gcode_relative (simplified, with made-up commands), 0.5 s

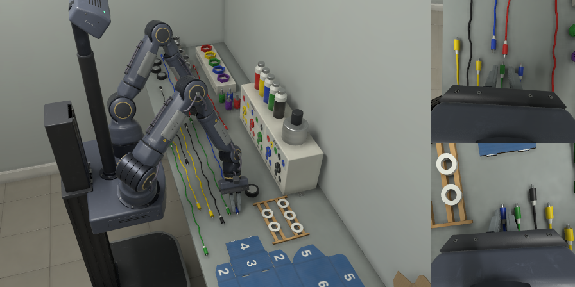R 421 -244 15, -2 -47 -88, -100 4 0, 12. L 394 370 51, 2 47 -88, 100 -4 0, 23. Base. Camera 19 -1293 1301, 22 73 -65, 96 -29 0

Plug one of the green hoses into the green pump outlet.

T1 G91 G1 X2.6 Y18.4 Z24.0 A-0.1 B0.1 C6.1 S0.0
